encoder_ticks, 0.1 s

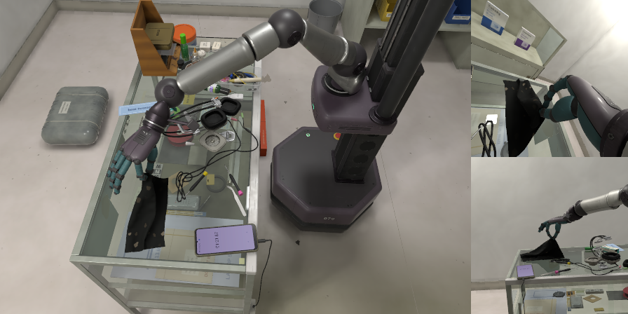R joints -32 54 0 49 52 34 -64, 665 492 855, 17 31 -93, 44 83 35, 36, tips 21 31 126, 22 42 116, 4 123 122, -14 121 116, -35 111 98. Torso joints 470. Camera 385 966 1631, 3 -58 -81, -100 -6 0
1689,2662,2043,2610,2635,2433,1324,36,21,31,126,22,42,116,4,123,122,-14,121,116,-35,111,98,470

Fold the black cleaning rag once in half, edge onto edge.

1689,2650,2048,2634,2641,2423,1312,22,22,34,125,20,39,113,4,123,122,-14,121,116,-35,111,98,470
